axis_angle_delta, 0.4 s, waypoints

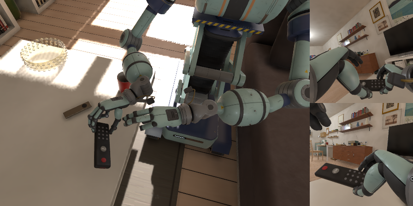R 550 -364 173, 75 -16 -65, 30 -78 54, 46, tips 15 15 124, 24 76 126, 6 76 125, -10 43 56. L 530 -241 256, 17 -77 -62, -52 46 -72, 78, tips 15 0 124, 23 -93 126, 6 -93 125, -10 -40 66. Camera 799 -153 761, -57 -8 -82, -23 97 7

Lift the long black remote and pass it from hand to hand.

right position: -5.1 -1.4 4.2; rotation: -0.56 -0.28 0.78 15.4; gripper: 3.2; thumb: 0.3 2.6 -0.5; index: -0.1 -1.3 -0.2; middle: 0.0 -1.2 -0.3; ring: 0.0 -0.1 0.1
left position: 2.1 -4.9 1.1; rotation: 0.79 -0.55 -0.27 10.5; gripper: 7.8; thumb: 0.0 0.0 0.1; index: 0.0 0.0 0.0; middle: 0.0 0.0 0.0; ring: 0.0 0.0 -0.1
